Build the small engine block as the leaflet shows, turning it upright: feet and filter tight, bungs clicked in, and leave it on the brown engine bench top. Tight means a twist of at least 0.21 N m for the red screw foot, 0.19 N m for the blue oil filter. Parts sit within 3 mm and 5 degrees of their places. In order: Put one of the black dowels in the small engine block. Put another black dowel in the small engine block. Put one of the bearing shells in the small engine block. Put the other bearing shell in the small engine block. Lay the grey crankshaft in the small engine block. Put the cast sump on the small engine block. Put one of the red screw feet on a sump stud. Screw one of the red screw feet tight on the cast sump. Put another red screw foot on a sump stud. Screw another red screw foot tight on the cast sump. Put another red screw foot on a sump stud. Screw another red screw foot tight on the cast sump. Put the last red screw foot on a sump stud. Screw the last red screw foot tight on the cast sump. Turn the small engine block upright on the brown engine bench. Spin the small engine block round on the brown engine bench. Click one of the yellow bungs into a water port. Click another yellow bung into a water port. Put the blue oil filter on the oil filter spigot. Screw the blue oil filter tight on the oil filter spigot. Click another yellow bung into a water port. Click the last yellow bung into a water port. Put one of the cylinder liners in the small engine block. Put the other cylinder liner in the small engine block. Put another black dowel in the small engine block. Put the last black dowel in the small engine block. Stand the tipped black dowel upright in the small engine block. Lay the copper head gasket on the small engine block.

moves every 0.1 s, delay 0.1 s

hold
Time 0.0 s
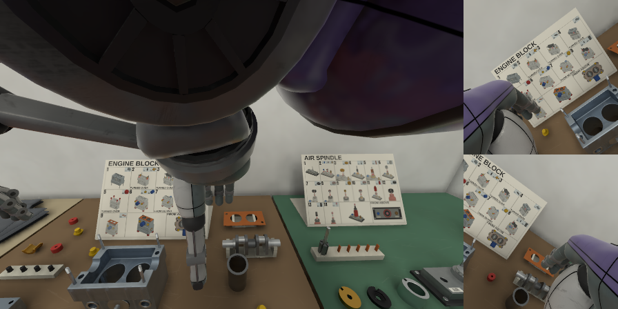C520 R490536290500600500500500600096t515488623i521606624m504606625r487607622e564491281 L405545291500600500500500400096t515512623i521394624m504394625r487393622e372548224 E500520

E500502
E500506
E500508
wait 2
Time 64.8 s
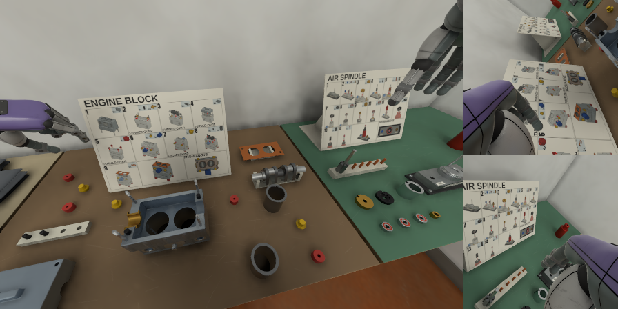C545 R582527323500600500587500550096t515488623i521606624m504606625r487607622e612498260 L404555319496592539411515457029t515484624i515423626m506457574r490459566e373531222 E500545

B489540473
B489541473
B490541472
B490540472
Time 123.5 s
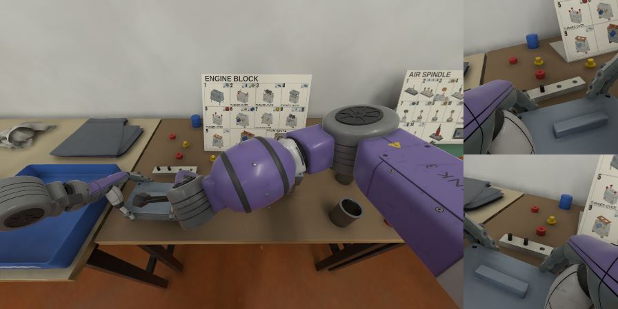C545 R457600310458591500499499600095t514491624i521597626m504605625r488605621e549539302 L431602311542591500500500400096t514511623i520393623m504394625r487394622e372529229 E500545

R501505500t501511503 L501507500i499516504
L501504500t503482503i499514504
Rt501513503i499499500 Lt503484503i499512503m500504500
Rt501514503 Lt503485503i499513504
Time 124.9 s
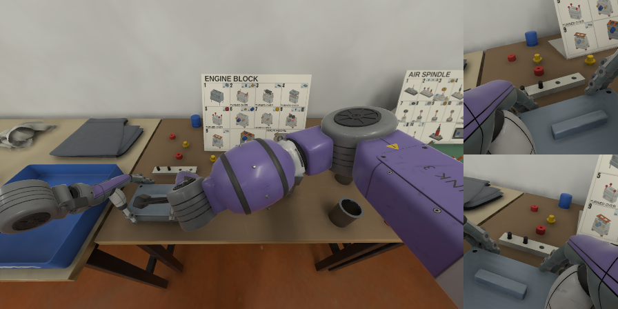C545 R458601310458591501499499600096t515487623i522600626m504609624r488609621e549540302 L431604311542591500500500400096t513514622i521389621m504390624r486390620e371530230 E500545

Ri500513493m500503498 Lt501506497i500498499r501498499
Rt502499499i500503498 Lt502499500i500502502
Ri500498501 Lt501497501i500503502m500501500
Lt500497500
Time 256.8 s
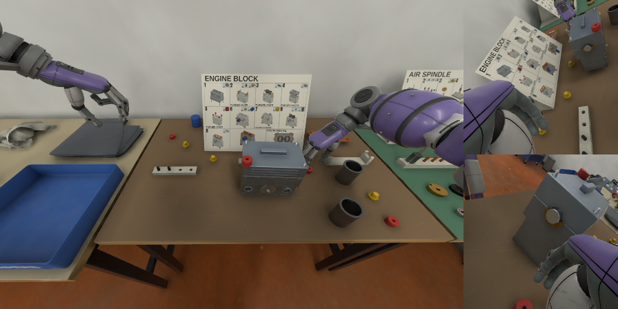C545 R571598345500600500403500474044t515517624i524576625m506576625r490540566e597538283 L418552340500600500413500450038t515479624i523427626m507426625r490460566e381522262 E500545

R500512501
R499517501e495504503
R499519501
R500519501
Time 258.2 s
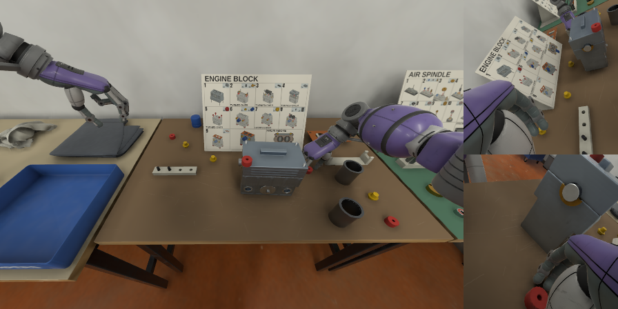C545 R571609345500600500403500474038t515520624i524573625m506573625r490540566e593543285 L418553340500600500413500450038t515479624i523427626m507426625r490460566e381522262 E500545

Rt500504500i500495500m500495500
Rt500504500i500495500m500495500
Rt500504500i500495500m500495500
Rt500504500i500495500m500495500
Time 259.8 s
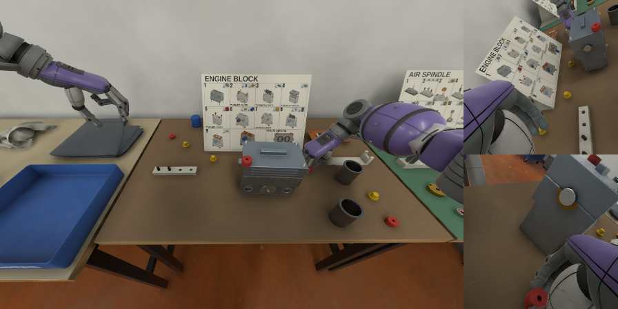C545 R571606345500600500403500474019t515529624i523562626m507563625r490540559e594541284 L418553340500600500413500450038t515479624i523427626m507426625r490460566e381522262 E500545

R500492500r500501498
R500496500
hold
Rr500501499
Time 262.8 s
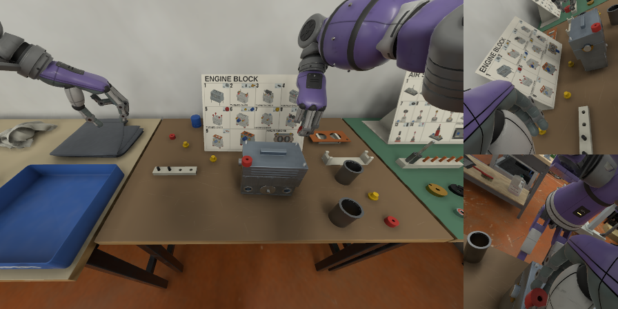C545 R547561340500600498485498401019t516529624i523562626m506563625r490543556e564506298 L418553340500600500413500450038t515479624i523427626m507426625r490460566e381522262 E500545

R500511499
R501504500500500500500 L500500500
hold
Rt500521493i499489496m500490496
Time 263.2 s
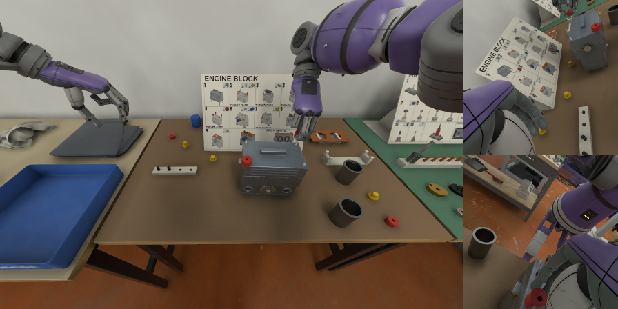C545 R547564340500600498487498401019t516529624i523562626m506563625r490543556e564507298 L418552340500600500413500450038t515479624i523427626m507426625r490460566e381522262 E500545

hold
R499504499e503504501
R499508497500500499500e506506501
R499510497499499499500e505508500
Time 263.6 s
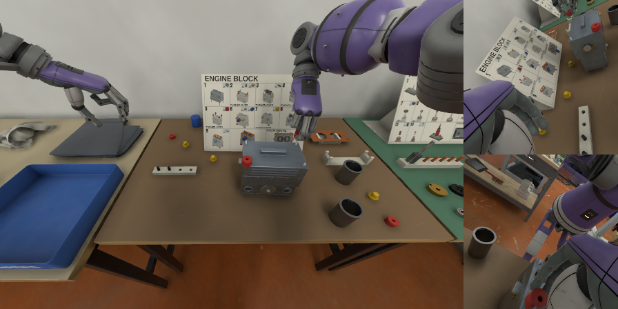C545 R547564340500600498487498401019t514529624i524561625m506563625r490543556e564508298 L418553340500600500413500450038t515479624i523427626m507426625r490460566e381522262 E500545

R499509498t503521493i498491497m499489495e502506501
R499507499500500500500e503506501
R500506500e503506501
R500504500e503505500
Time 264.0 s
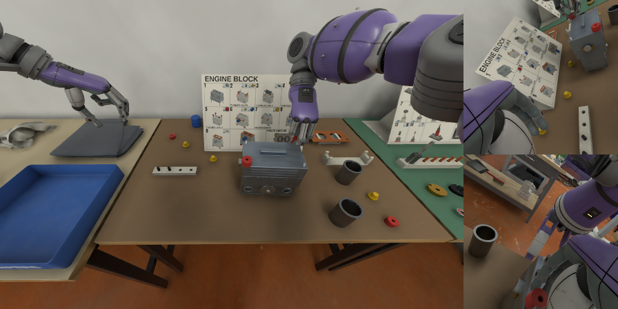C545 R546568339502600497488497401019t514529624i524562625m506563625r490543556e566510298 L418553340500600500413500450038t515479624i523427626m507426625r490460566e381522262 E500545

hold
hold
hold
hold
R499502500500508500500
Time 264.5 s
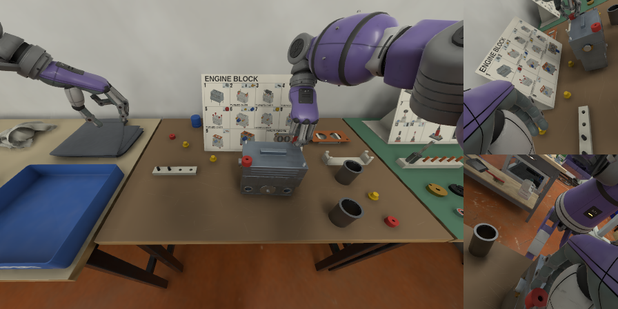C545 R547569339501600498488498401019t515529624i524562625m506563625r490543556e567511298 L418553340500600500413500450038t515479624i523427626m507426625r490460566e381522262 E500545

R499502500500518500500t503518495i499491497m500491497
R499503500500533500500t503515496i499492498m500492498
R499503500500546500500t503514496i499493498m500493498
R500503500499552500500t502513497i498494498e548509479
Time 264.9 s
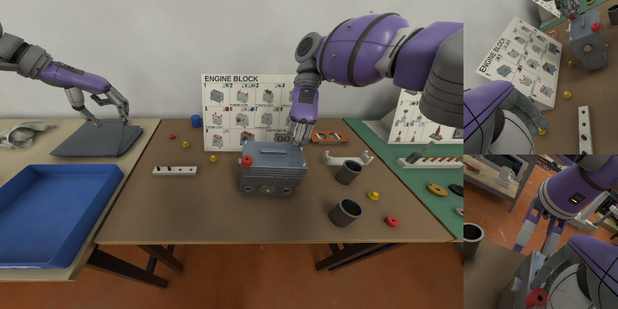C545 R546569339501600498462498407019t515529624i524562625m506563625r490543556e572512297 L418553340500600500413500450038t515479624i523427626m507426625r490460566e381522262 E500545

R500503500499554501500t501512497m500494498
R500503500500554501500t501511497i499495498
R499503500500554500500m500495498
R499503500500555501500
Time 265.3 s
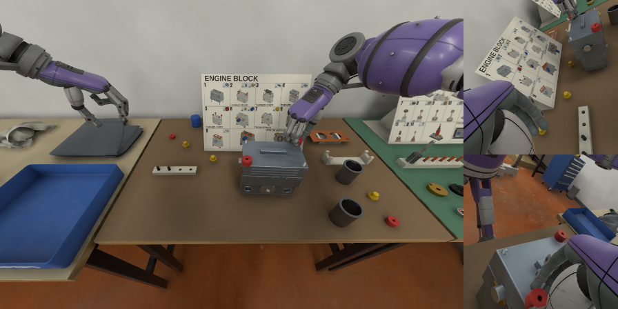C545 R546569339499600498409498459020t515528624i524562625m506563625r490543556e592513286 L418552340500600500413500450038t515479624i523427626m507426625r490460566e381522262 E500545

R500503500500554501500t502515497i499494499m500494498e534490462
R500502500500550501500t502518495i498493498m500493497
R500503500500548501500t502519495m500492497
R499503500501543501500t502517495e506476480
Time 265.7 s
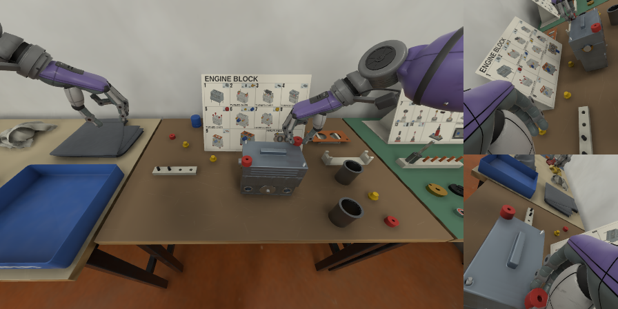C545 R546569339498600499406499535019t515528624i524561625m506563625r490543556e606509271 L418553341500600500413500450038t515479624i523427626m507426625r490460566e381522262 E500545

R499503500501537500500t502516496m499493498
R500503500500533501500t502515496i499494498e497482493
R499503500499533501500t503514496m500494498e499493497
R499503500500534500500i499495499m500494498e500501501
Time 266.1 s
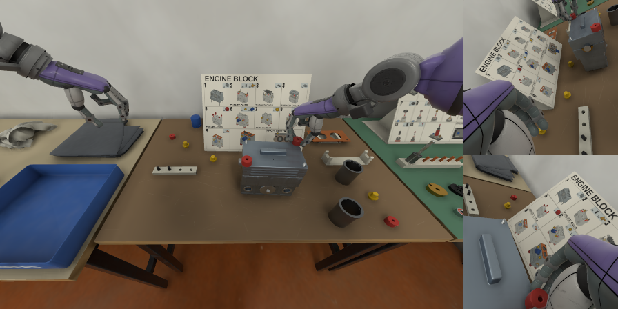C545 R546569339497600501444498583019t514528624i524561625m506563625r490543556e607499265 L418553340500600500413500450038t515479624i523427626m507426625r490460566e381522262 E500545

R499503500500535499500t503513497e500508506
R499503500500538500500e498514512
R500503501500545500500e491518522
R500503501500552500500
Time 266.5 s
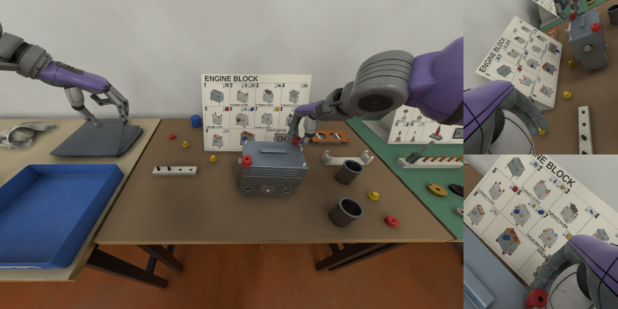C545 R546569339498600502494498600019t514528624i523561625m506563625r490543556e606504270 L418552340500600500413500450038t515479624i523427626m507426625r490460566e381522262 E500545

R499503501500554500500
R499503501500555499500t503512497i500495498m500494498
R499502500500554499500t504512497e455493535
R499502500500554499500m500495498e454494531
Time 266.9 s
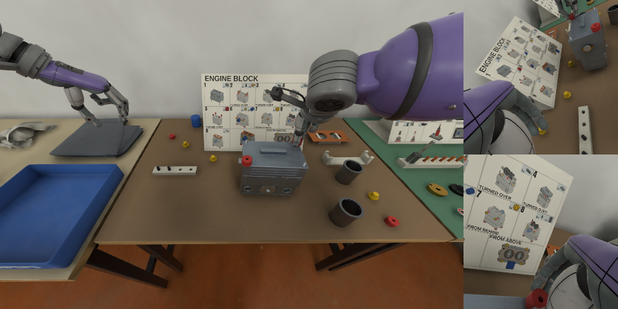C545 R546569340499600503558498581019t514528624i524561625m506563625r490543556e595503280 L418552340500600500413500450038t515479624i523427626m507426625r490460566e381522262 E500545

R499503501500554499500m500494498e455497527
R499502501500555499500t504513497m500493498
R500502500500554499500t504514496i498494498m500492497e461502519
R500503500499554499500e463499514
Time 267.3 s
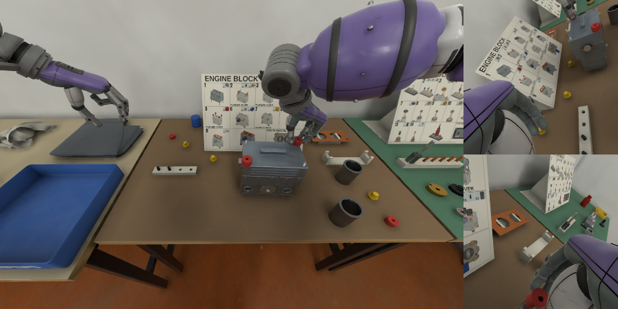C545 R546569340501600503599498516019t515528624i524562625m506564625r490543556e578502291 L418552340500600500413500450038t515479624i523427626m507426625r490460566e381522262 E500545

R500502501500555499500e465502513
R500502501500548500500t503515496i499493498e475506510
R500502501500528500500t503516496i499492498m499491497
hold
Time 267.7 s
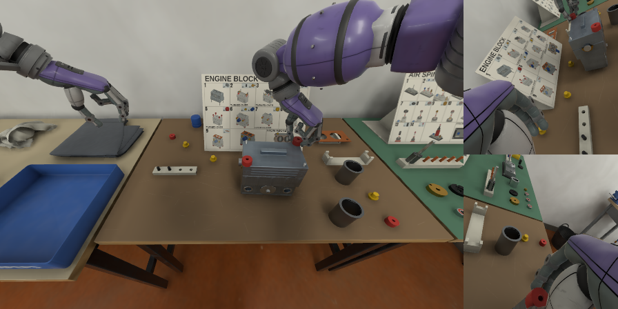C545 R546569339503600500583498444019t516529624i524562625m506564625r490543556e565502296 L418553340500600500413500450038t515479624i523427626m507426625r490460566e381522262 E500545

hold
Rt503515496m500492497
R499502501500499500500t502510497i499495498m500495498
R499502500500497500500t500502500i500499500m500499500
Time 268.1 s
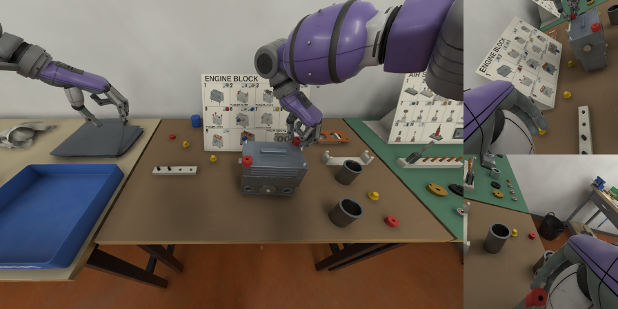C545 R546569339503600500578498437019t516529624i524562625m505563625r490543556e564503297 L418552340500600500413500450038t515479624i523427626m507426625r490460566e381522262 E500545

R500502500500491500500t500499500i500501500m500501500
R500502501500481500500t500498500i500501500m500501500
R500502501500470500500t500498500i500502500m500502500e508488493
R500501500500459500500t499498500i500502500m500503500
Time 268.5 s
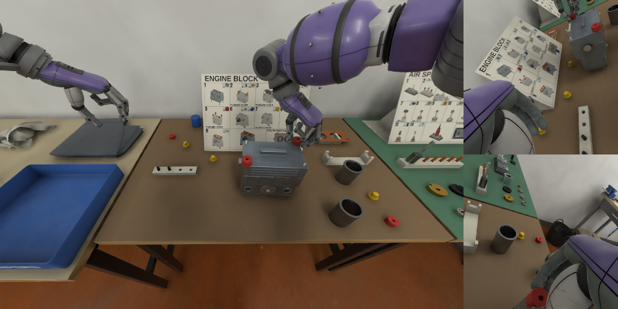C545 R546569339503600500586497449022t516527624i524564626m505565625r490543556e565502296 L418553340500600500413500450038t515479624i523427626m507426625r490460566e381522262 E500545

R500499500500451500500t499497500i500503500m500504500
R499499500500446500500
R499500500500445500500t500499500i500503500r500499502e540497481
R499500499500445501500r500498506e548512480
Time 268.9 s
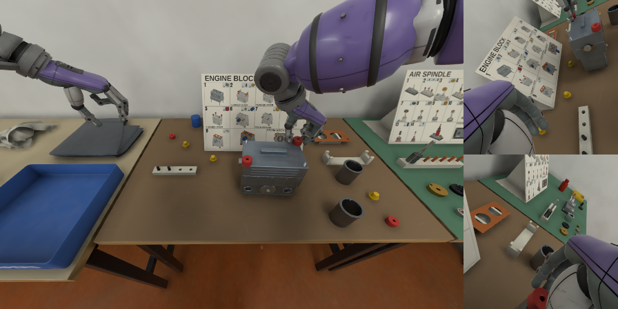C545 R546569340502600502596497526029t516524624i524568626m505569625r490543556e579496288 L418552340500600500413500450038t515479624i523427626m507426625r490460566e381522262 E500545

R500501499500447501500t499500500m501500500r500497507e552522477
R501501500500447500500r500498506
R501500500500446500500r500499504
R501500499500446501500r500500503
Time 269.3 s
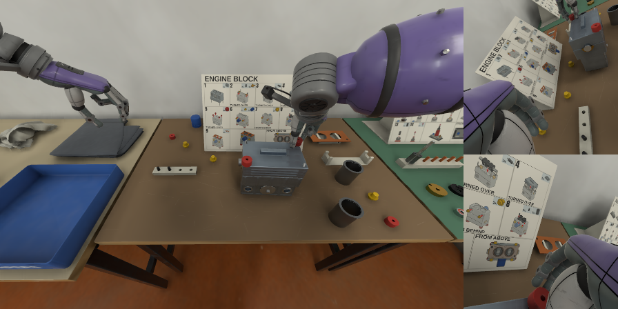C545 R546570340500600503557498582030t515524624i524569626m506569625r490540563e594502281 L418553341500600500413500450038t515479624i523427626m507426625r490460566e381522262 E500545

R501500499500447501500
R501501500500452501500e524512473
R501501501499456501500
R501500501499459501500
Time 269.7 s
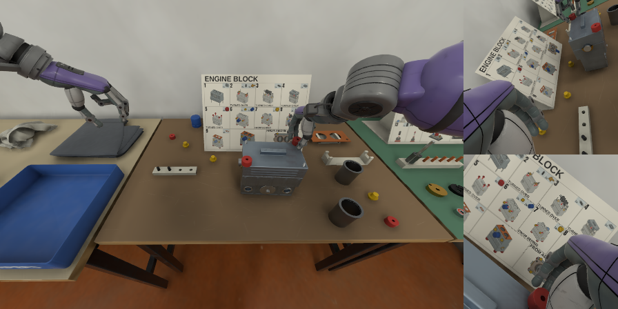C545 R545570339499600502476498597030t515524624i524569626m506569625r490540566e610509266 L418553340500600500413500450038t515479624i523427626m507426625r490460566e381522262 E500545

R502499501500461501500
R502500501500461501500e504520501
R501500501499460501500e500530510
R501501501499456501500
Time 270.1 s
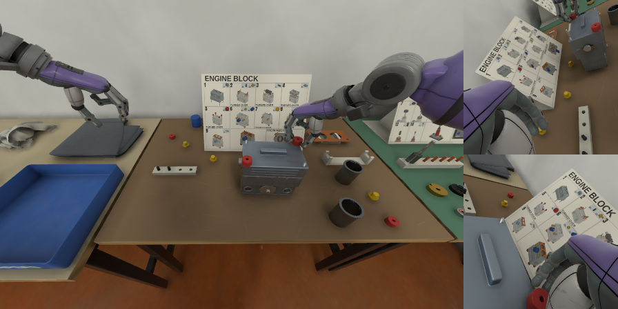C545 R546569339498600501426498568030t515524624i524569626m506569625r490540566e611517267 L418552340500600500413500450038t515479624i523427626m507426625r490460566e381522262 E500545

R501501501500453501500
R500501500500449500500
R500500500500446500500
R499500501500445500500e460502539
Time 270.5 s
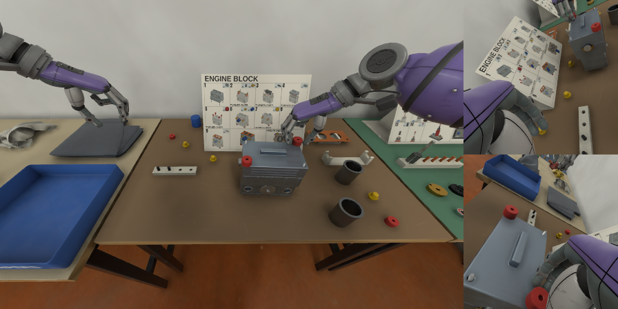C545 R546569339497600499400498504030t515524624i524569626m506569625r490540566e602524279 L418553340500600500413500450038t515479624i523427626m507426625r490460566e381522262 E500545

R500501500500444499500
R500501500500446499500e450494537
R500500500499449498500
R500498501500453498500
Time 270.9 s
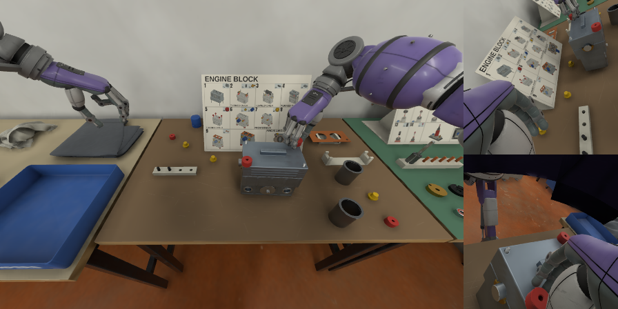C545 R546570339498600497421497438030t515524624i524569626m506569625r490540566e588523290 L418553341500600500413500450038t515479624i523427626m507426625r490460566e381522262 E500545

R500500501500458498500e462488515
R501500501500471498500e473483509
R502499501501487498500
hold
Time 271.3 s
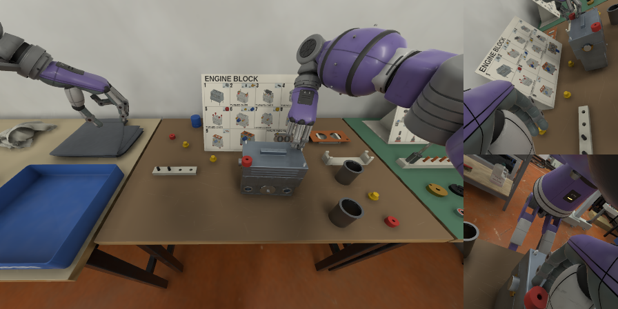C545 R546570339500600497469497405030t515524624i524569626m506569625r490540566e573519298 L418553340500600500413500450038t515479624i523427626m507426625r490460566e381522262 E500545

R501500500500500499500
hold
Rt500501500i500498500m500499500
R501498500500502500500t500505500i500494500m500495500
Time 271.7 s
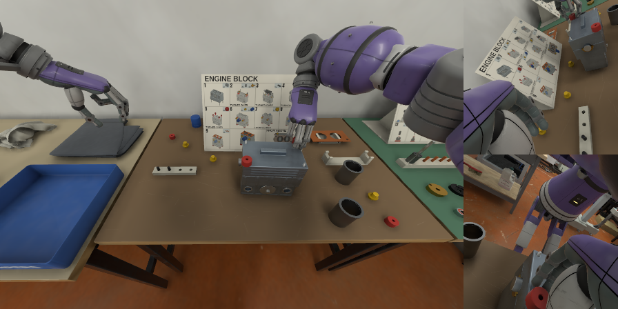C545 R546570339501600497472497404030t515524624i524569626m506569625r490540566e572518298 L418553340500600500413500450038t515479624i523427626m507426625r490460566e381522262 E500545

R502496500500505500500m500495500
R501496500500514500500t500505500i499495500m500495500
R500498500500524500500t501502499i499498499m500499499
R501500500500536500500t502512497i499493498m500495498r500500499e530498486
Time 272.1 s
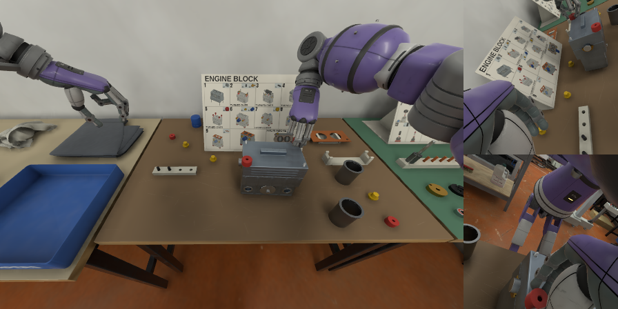C545 R547568339501600497462497407023t515527625i524564626m506565626r490540566e574518297 L418553340500600500413500450038t515479624i523427626m507426625r490460566e381522262 E500545

R501500500500547500500t503520493i498490496m499491496r500500497
R500499500500553500500t503523492i498488496m499490496e549495470
R500499499501554500500r500500497
R500499499501554501500t504521493r500500497e545494462
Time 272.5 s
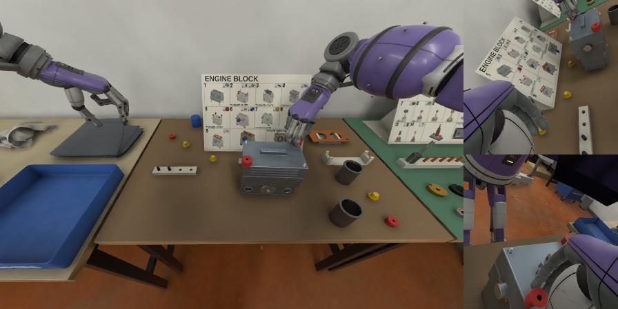C545 R547569339500600497414498448019t514530624i524564625m506564625r490540563e590517289 L418553340500600500413500450038t515479624i523427626m507426625r490460566e381522262 E500545

R500499500501555501500t504520493
R500499500500552501500t504519494r500500497e531490463
R499499500501551501500
R499499500501546500500t503517495i499489497m500493498r500501497
